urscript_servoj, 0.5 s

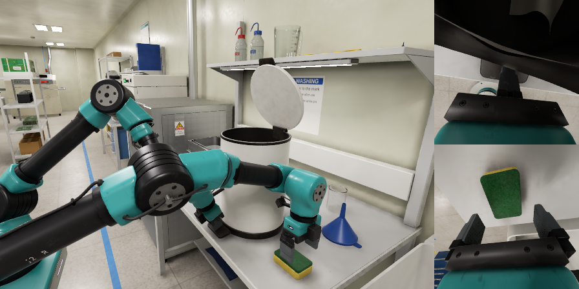R joints -6 62 51 -21 71 -87, 823 -223 73, 0 0 -100, 98 19 0, 94. L joints -20 48 112 -86 31 107, 667 26 33, 42 8 -91, 20 -98 0, 0. Camera 394 -678 539, 35 90 -27, 93 -36 0
servoj([-0.1100, 1.0846, 0.8815, -0.3688, 1.2356, -1.5233]) # right
rq_move(0) # right
servoj([-0.3503, 0.8348, 1.9613, -1.4989, 0.5356, 1.8746]) # left
rq_move(255) # left

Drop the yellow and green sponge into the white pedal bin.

servoj([-0.1054, 1.1328, 0.9331, -0.3847, 1.1426, -1.4870]) # right
rq_move(103) # right
servoj([-0.3443, 0.8451, 1.9619, -1.5186, 0.5339, 1.8920]) # left
